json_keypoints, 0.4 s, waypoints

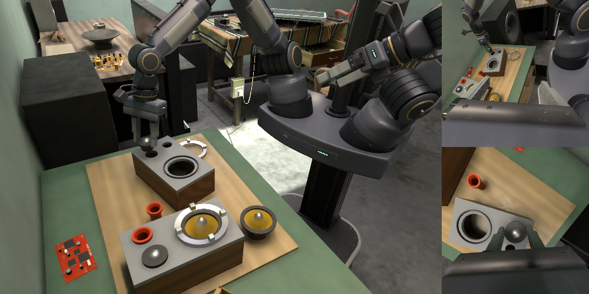R 575 -298 152, 20 7 -98, 32 -95 0, 47. L 284 79 356, 20 -74 -64, -94 4 -34, 110. Camera 941 329 632, -60 -55 -59, -68 73 1
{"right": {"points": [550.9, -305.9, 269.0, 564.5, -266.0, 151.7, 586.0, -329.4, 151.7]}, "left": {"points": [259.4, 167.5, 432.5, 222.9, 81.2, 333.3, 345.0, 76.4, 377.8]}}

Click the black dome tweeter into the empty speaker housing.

{"right": {"points": [543.7, -301.1, 261.2, 558.1, -265.6, 143.9, 577.4, -319.3, 143.9]}, "left": {"points": [259.9, 167.3, 432.3, 223.6, 81.0, 333.1, 345.6, 76.3, 377.7]}}
